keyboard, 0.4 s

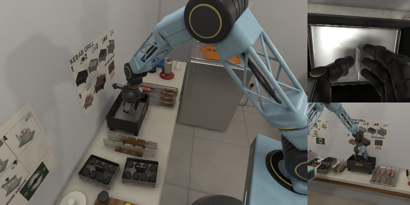R -105 719 761, -16 98 15, 24 -11 96, 14, tips 0 -20 176, 30 16 178, 0 16 178, -30 16 178. Base. Camera 1658, 3 66 75, 100 -4 0

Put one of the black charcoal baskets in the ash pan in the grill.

> z4 thumb 0 3 0
